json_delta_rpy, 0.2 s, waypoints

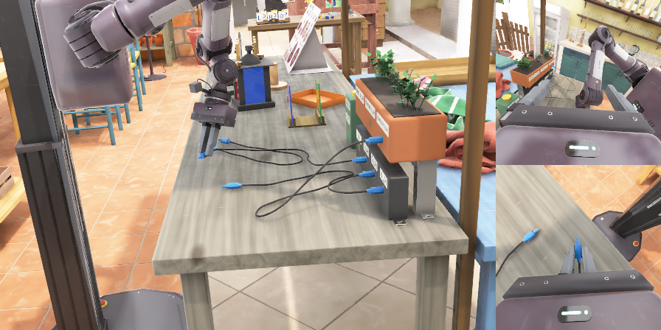R 298 -133 860, -36 -34 -87, -68 73 0, 13. L 449 80 1235, -6 -98 -19, -98 2 18, 110. Base. Camera 152 -1510 1342, 17 92 -36, 98 -21 -8

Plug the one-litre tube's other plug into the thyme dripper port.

{"right": {"position": {"x": 7.9, "y": -5.7, "z": 26.9}, "rotation": {"roll": 1.3, "pitch": -1.1, "yaw": 9.0}, "grip": 0.00}, "left": {"position": {"x": 0.2, "y": 0.4, "z": -0.1}, "rotation": {"roll": 0.1, "pitch": 0.1, "yaw": 0.0}}, "base": {"forward": -0.1, "left": 0.0, "turn_left": 0.0}}
